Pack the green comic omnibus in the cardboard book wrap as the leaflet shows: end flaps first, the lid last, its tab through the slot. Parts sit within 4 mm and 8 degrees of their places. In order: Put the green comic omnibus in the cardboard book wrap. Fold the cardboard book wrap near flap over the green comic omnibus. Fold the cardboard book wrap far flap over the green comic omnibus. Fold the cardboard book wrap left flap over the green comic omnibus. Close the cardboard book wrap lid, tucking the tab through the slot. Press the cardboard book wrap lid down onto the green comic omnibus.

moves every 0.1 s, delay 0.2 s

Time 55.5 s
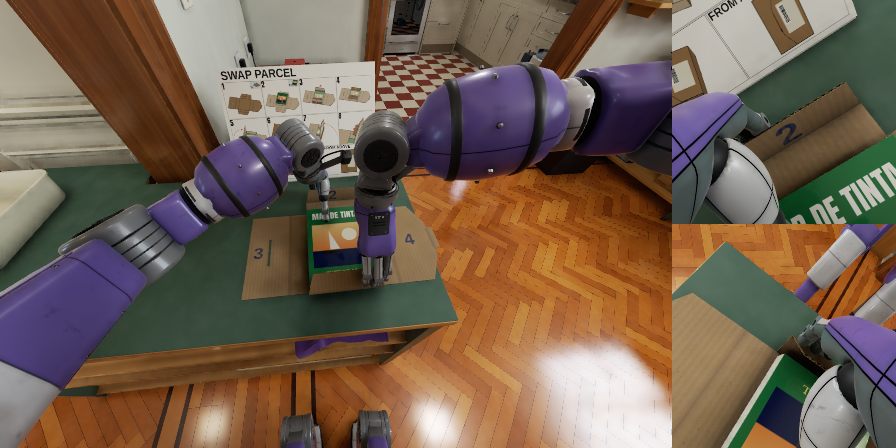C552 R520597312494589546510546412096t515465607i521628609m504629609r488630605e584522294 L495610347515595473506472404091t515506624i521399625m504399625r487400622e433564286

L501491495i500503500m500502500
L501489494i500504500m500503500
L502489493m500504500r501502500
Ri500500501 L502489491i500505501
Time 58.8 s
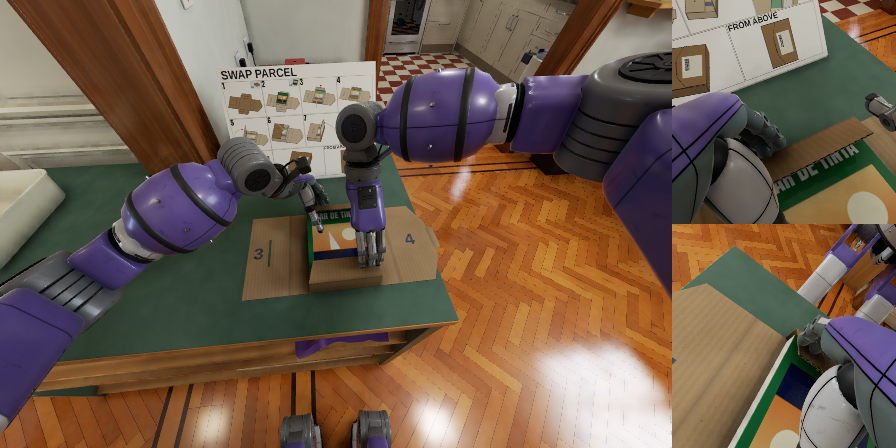C552 R519602323500598521515521403096t515465607i521628608m504630609r488630605e569530300 L494601334545587479494479402089t515506624i521401625m503402625r488399621e414570272

R500511500492500498500 L499500504r500501501
R500511500493500499500 L499500504499501499500
R499511500493499500500 L499498504m500499500
R499509499496499501500t500501501 L498484508
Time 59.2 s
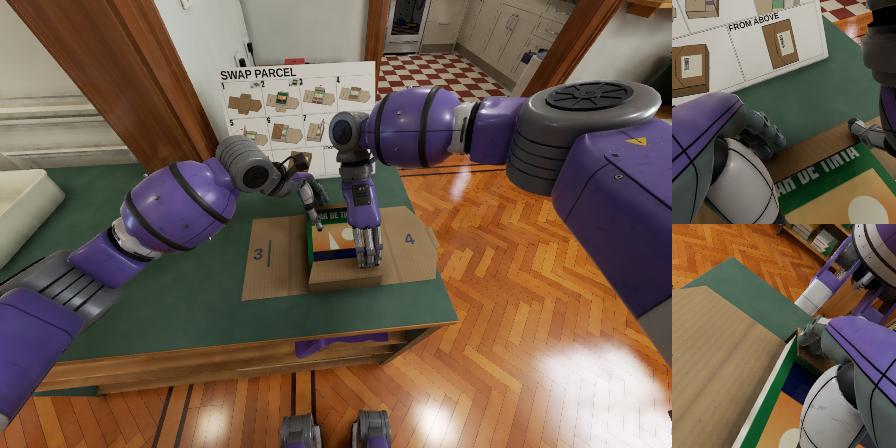C552 R519606323502600506515506401096t515464607i521628608m504629609r488630605e563534301 L493601335546586479494479402089t515506624i521401625m504403626r487400621e414570272

Rm499499502 L497470512m500498500
R500503500501500500500 L497474509r500500499
L499488504
hold
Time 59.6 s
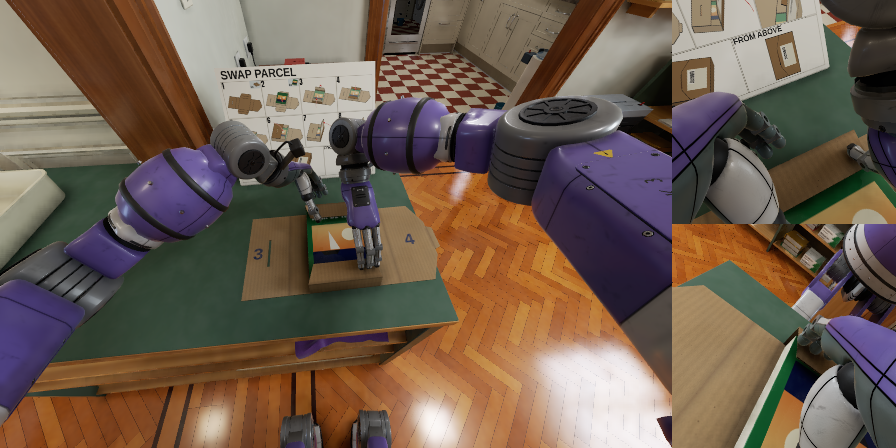C552 R518609322501600499516499401096t516464607i521628608m504629609r488630605e560537301 L492593339546586478493479403089t515506624i521401625m504402626r487401622e415566276

hold
Rt499502502
L494503500503504500500t500496500i500504500m500503499r500504500
Rm500497502 L481511501509513500500t500491502i500505501m500501500
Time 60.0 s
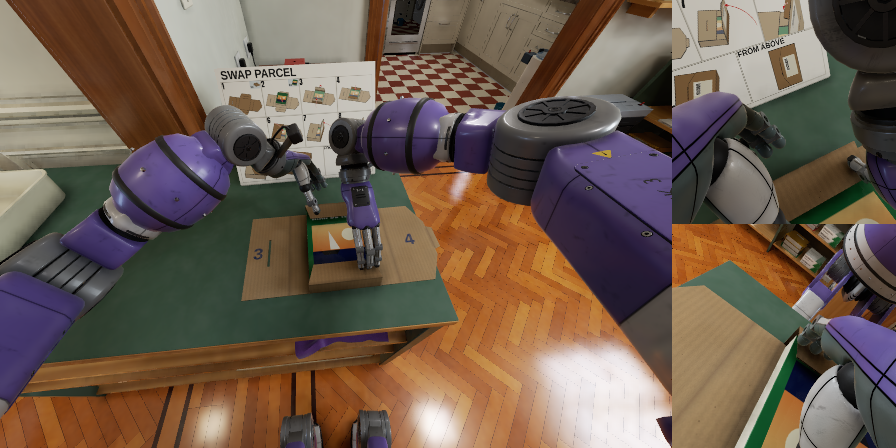C552 R519609322502600499516499401096t516464607i521628608m504630609r488630605e560537301 L492592339546586478493478403090t515506624i521401625m504401626r487401621e415566276

Rm500497501 L469516500515521500500t500499500i500501500r500502500
Rt499502501 L463515498518524499500t500495500i500502500m500502500r500501500
L460512495519524499500t500483500i500510501m500507500
L459509491518522499500t500501500i500501500m500502500
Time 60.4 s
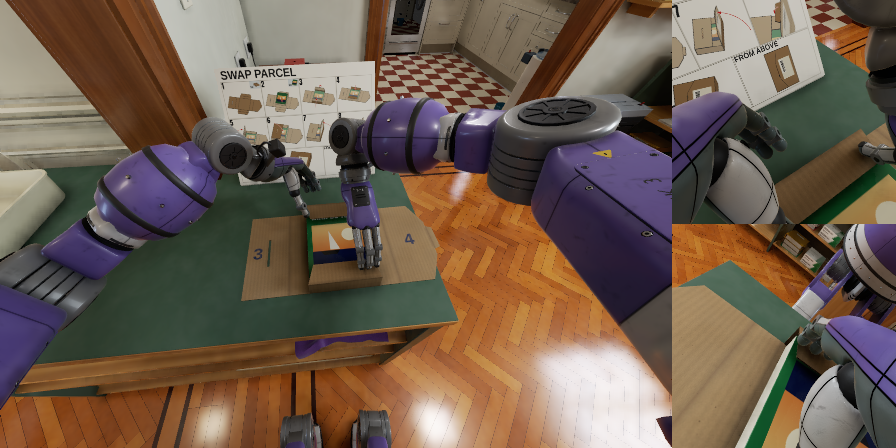C552 R519609322501600499516499401096t515464607i521628608m504629609r488630605e560537301 L483596339542589482473493404082t515501625i521404626m504402626r487404621e406567268

L458509486519521498500
L461510481519518497500
L464512477520516497500t500504499
L468512472521515498500
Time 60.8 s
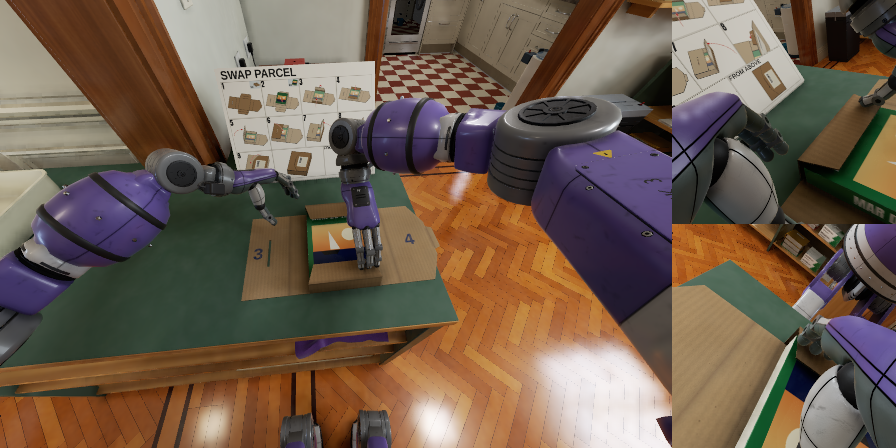C552 R519609323501600499516499401096t515465607i521628608m504629609r488630605e560537301 L466600335540591494445519419078t515499625i521406626m504405626r487404621e394566253

L475510474518512499500
L486506485511507500500
hold
Rm499499501 L501501500
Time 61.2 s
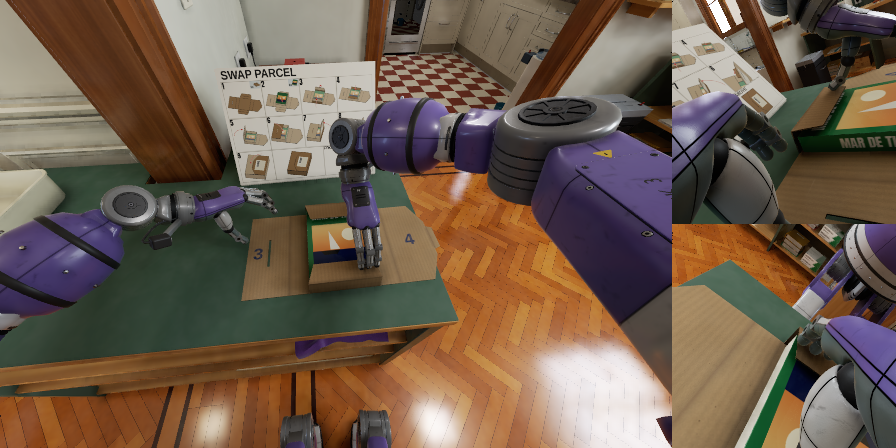C552 R519609323502600499516499401096t515465607i521628608m504628609r488630605e560537301 L454604326543590511433540438081t515501624i521405626m504405626r487404621e389566239

R499502500
Rt500501501
R499504499 L500505500
R499509500t501501501 L502516500e503504501
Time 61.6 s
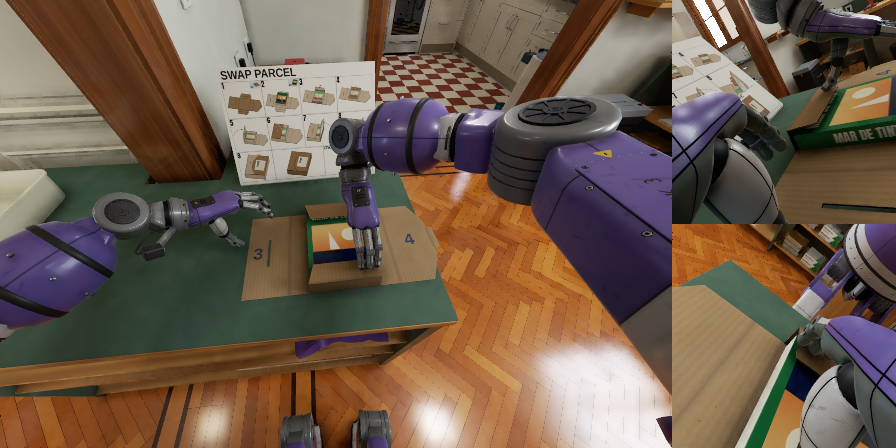C552 R518609323502600499516499401096t514465607i521628608m504629609r488630605e560537301 L454605326543590512432540439081t515501624i521405626m504405626r487404621e389566239

R499510500 L506519499
R500508500 L511512501500501500500
Rm499497503 L512503501
L510503501
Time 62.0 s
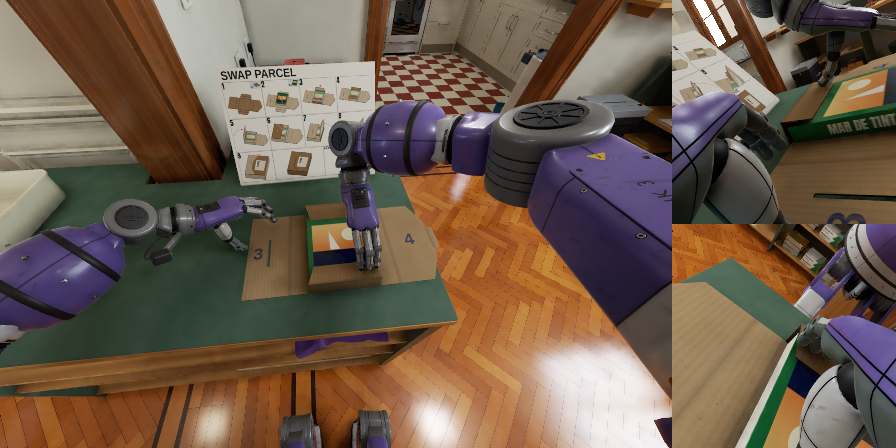C552 R518610323501600499516498401096t515465607i521628608m504631608r488630605e559538301 L456610326543590512432541439081t515501624i521405626m504405626r487404621e390568240

Rm499496504 L507501501
Rt500503502m499495504 L506497501t503495501
Rm499494505 L507490501500500498500t504493502
Rm499493505 L508482501t506491502
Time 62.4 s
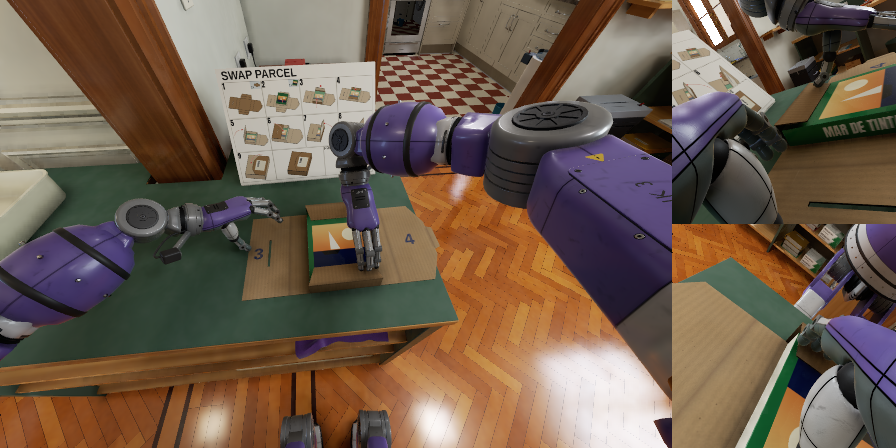C552 R519610323501600498516498401096t515464606i521628608m504632607r488630605e559538301 L458609326542590511431539440087t512507623i521405626m504405626r487404621e391568242

Rt499502501m499494503 L510476501t507489502
Rt500503503i500498501m500495502 L512472501t509486503
Rt500506504i499497502 L516470502499499498500t510484503
Rt499507506i499496503m499495503 L521470502t511483503
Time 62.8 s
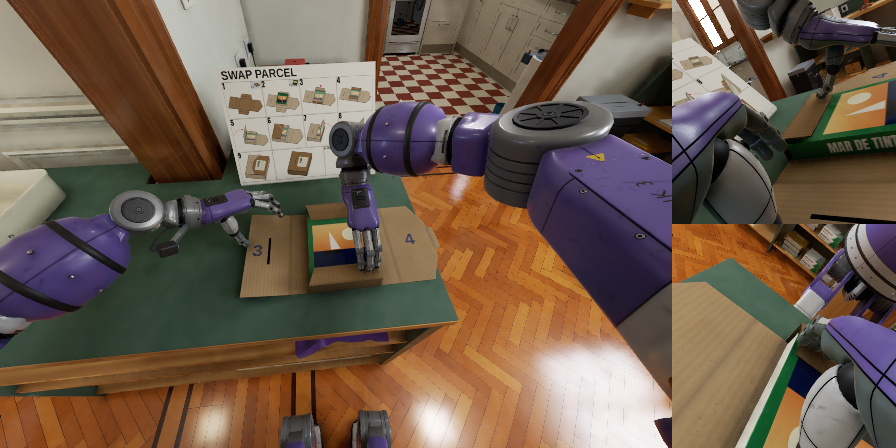C552 R519610323501600498516498401096t516464606i521628608m504632608r488630605e559538301 L461602326542590511431540440089t510510623i521405626m504405626r487404621e389565243

R500504500 L515480505500498498500t511481503
R500502500 L495499512500495500500t511482502
R499501500 L477515517500493501500
R499499500t500504503 L469521520500493502500t503486501
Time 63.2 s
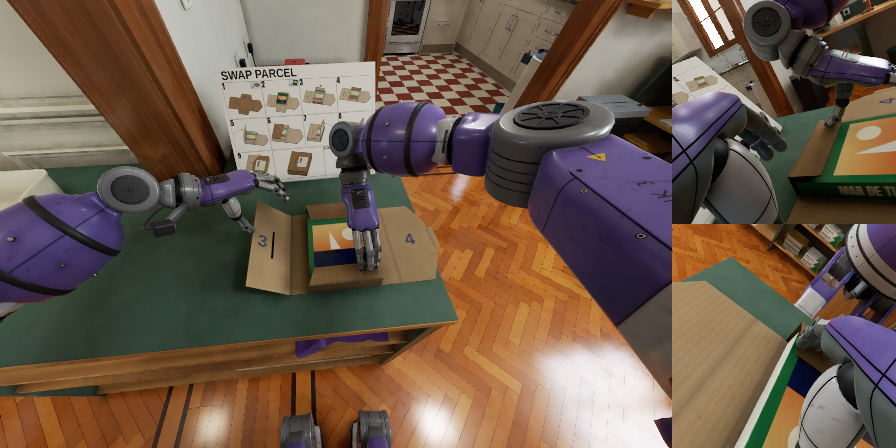C552 R518610323501600499516499401096t515466608i520625610m504632607r488630605e559538301 L465591328542590511431539439084t517504624i521405626m504405626r487404621e389563247

R499498500t499502501i500501499 L473517516500494502500t496501500
Rt499500500i501502498 L485509508t494509500
Rm500498501 Lt494511499
Rt500499500i500502499m500499501 L499500500t496507499
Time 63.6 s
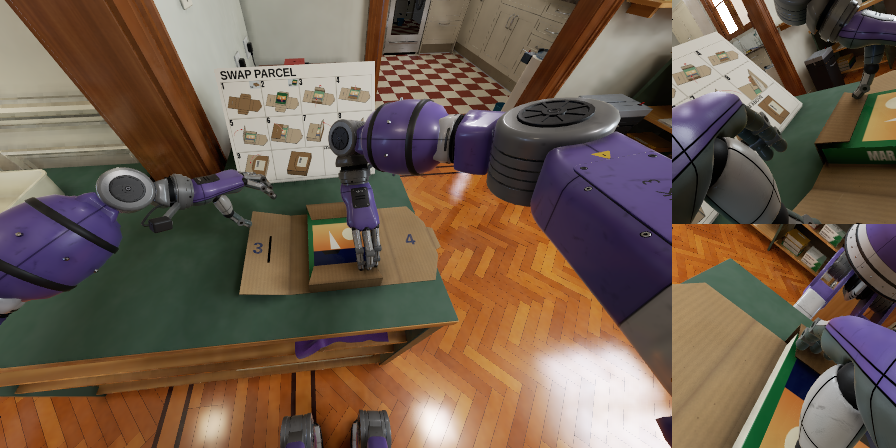C552 R518609322502600499516499401096t515468610i520625611m504630609r488630605e560537301 L454598335538591514436537433072t520492625i521405626m504405626r487404621e390564246

Rt500499499 Lt498504499
hold
hold
hold
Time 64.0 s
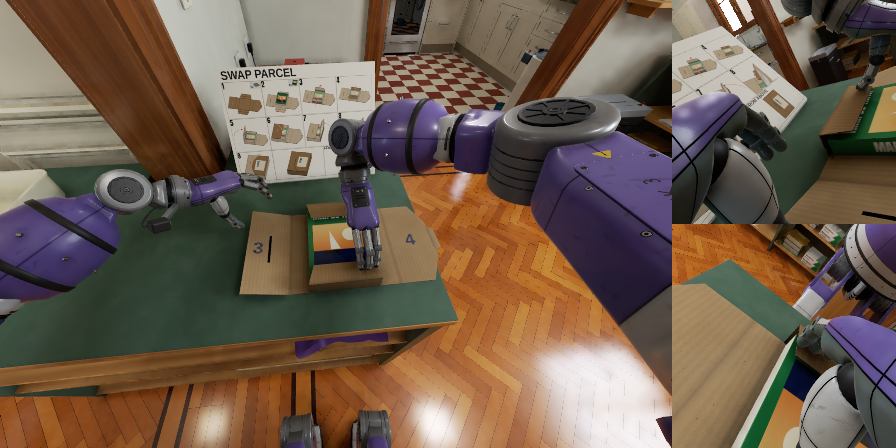C552 R518609322502600499516499401096t516466608i521627609m504630609r488630605e560537301 L454599335538591514436537432081t515501625i521405626m504405626r487404621e390564246

Ri500501499 L498510508500498500500
L496521515500496500500e508508507
L496526518500495500500e511511509
L497523517500495499500e511511509
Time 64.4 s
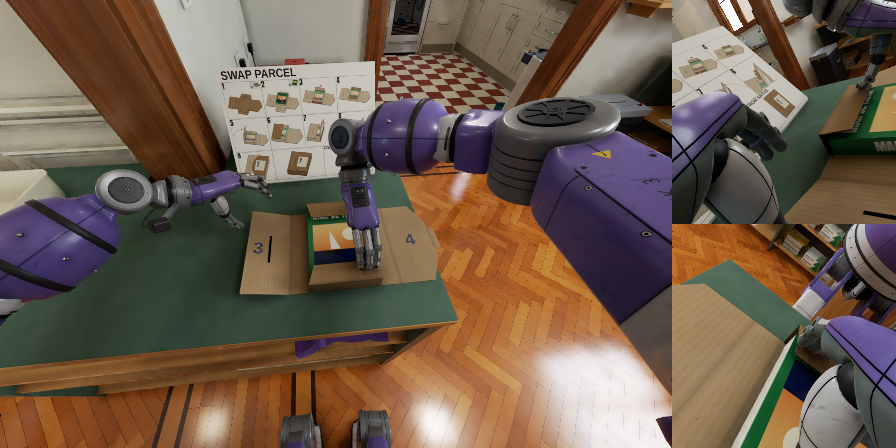C552 R518609322502600499516499401096t516465608i521628609m505630609r488630605e560537301 L453601337538591514437537431081t515502624i521405626m504405626r487404621e391566247

Rt499500500 L507514512499496497500
L516500507498497494500
L521478505498498492500
L523460504497499489500
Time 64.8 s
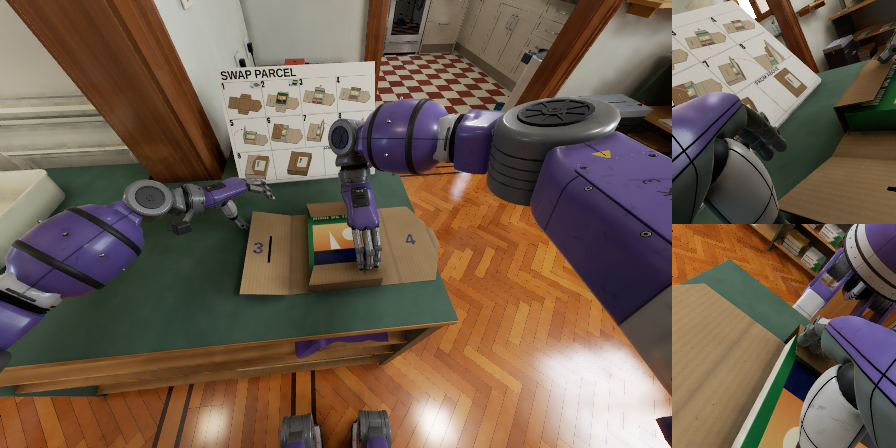C552 R518609322502600499516499401096t516465608i521628608m505630609r488630605e560537301 L454609343540590516443538427082t515502624i521405626m504405626r487404621e396570250

Rt500501501 L528454505497499488500
L534459505497500488500t501497501
L541465506497500487500t501497501
L544474507496500486500e516504519
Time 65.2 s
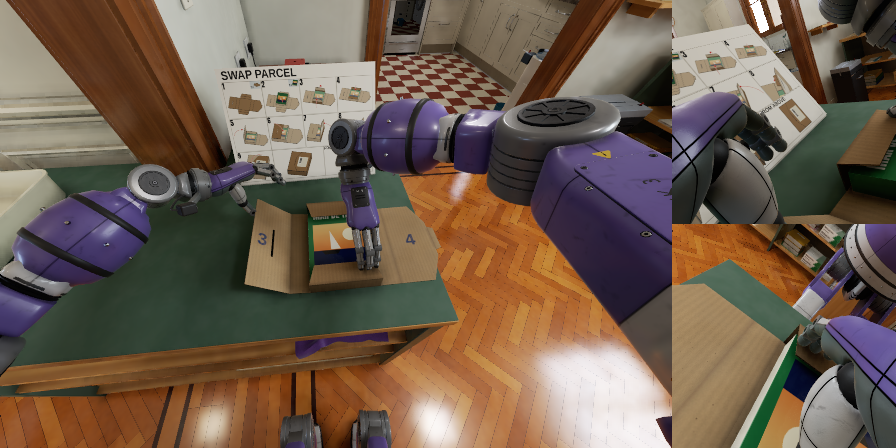C552 R518609322502600499516499401096t516465607i521628608m505630609r488630605e560537301 L465593345553584513450543424083t514503624i521405626m504405626r487404621e397568255

L548485507496499486500
L551496508496498486500t502497500
L550511507496498489500
L546525506497498493500
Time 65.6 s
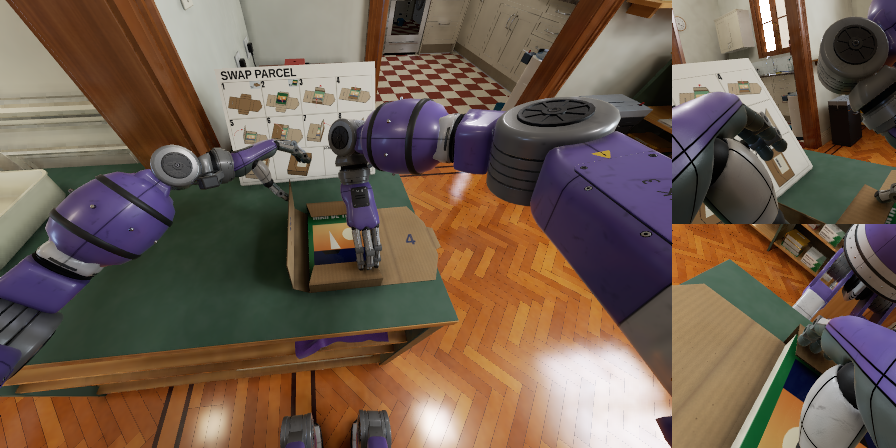C552 R518609322502600499516499401096t516465607i521628608m505630609r488630605e560537301 L485583347568573508459547422082t515502625i521405626m504405626r487404621e406572263

L537535503502499499500
L527539500507500504500
L514526499506500505500
L506511499t499500500
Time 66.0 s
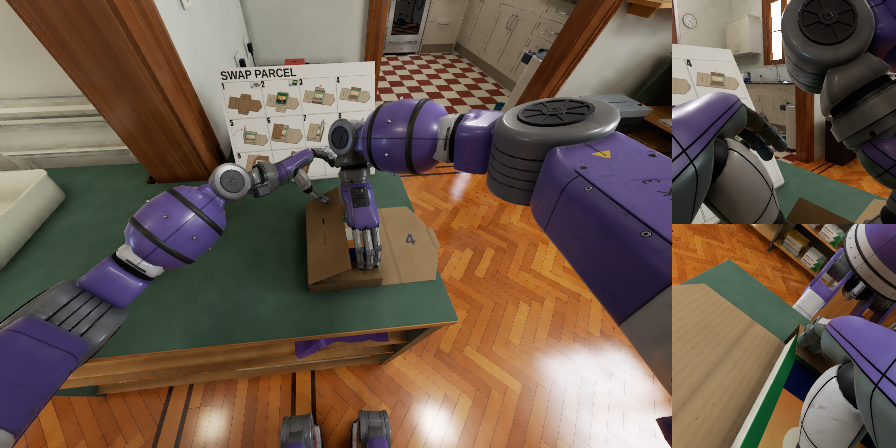C552 R518609322502600499516499401096t516465607i521628608m505630609r488630605e559537301 L502594349573568509464549421080t516500624i521405626m504405626r487404621e417580265

L500502500t498502500
Lt497502500
R498499501501499500500 L500502500t497503500
R487487505506499502500 L501502499502501501500
